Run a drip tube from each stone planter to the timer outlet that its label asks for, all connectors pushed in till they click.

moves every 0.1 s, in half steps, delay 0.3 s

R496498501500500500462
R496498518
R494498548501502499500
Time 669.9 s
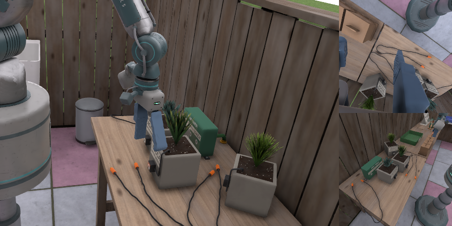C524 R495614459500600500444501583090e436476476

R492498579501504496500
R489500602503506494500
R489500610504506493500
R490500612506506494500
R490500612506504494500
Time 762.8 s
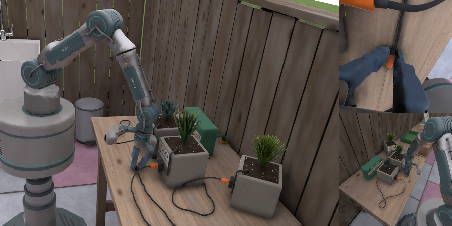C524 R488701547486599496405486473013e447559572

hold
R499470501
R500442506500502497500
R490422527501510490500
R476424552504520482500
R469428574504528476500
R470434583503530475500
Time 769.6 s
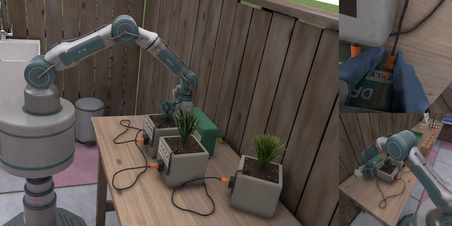C524 R537688627497600500468499595027e461571616

R484448501500498497500
R487440507500496494500
R487432516499494490500
R487426521500492486500
R484424521503492483540
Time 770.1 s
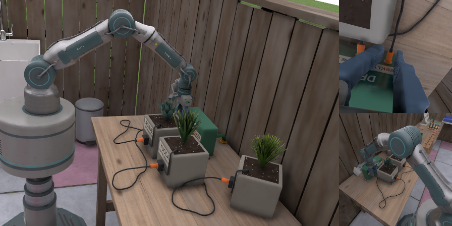C524 R535678628499600500467500594027e455563616

R483422523506494477540
R484422527508496472540
R489428534510500467529
R493434535513502465500
R496436538514504463500
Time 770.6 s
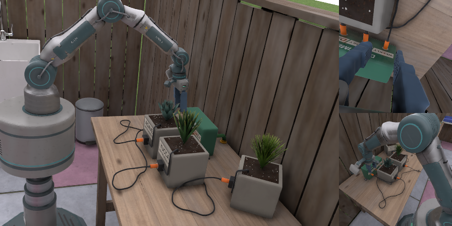C524 R532659634517599503462503592067e440548616

R494428542516504465500
R493418552516504467500
R493412555517504472500
R493422550516504479500
R493440535513502487500
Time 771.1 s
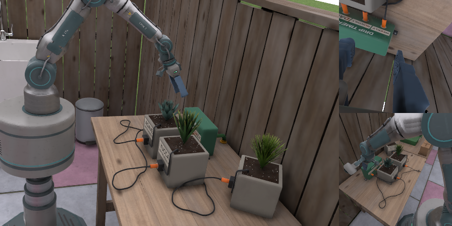C524 R531642644545588513466503594080e423536615

R496466521507500493500
hold
hold
hold
hold
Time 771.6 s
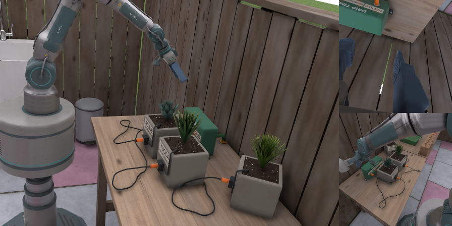C524 R530630652555581520468499595080e415532615

hold
hold
hold
hold
R496496499
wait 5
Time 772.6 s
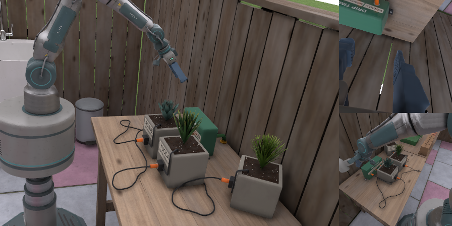C524 R530630652555581520467499595080e415532615

hold
hold
hold
hold
hold
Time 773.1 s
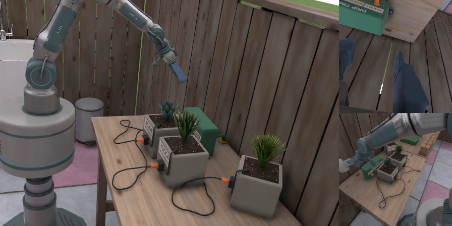C524 R530630652555581520467499595080e415532615

hold
hold
hold
hold
hold
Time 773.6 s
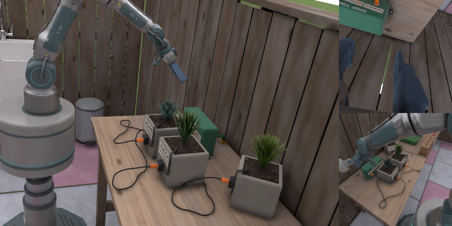C524 R530630652555581520467499595080e415532615

done
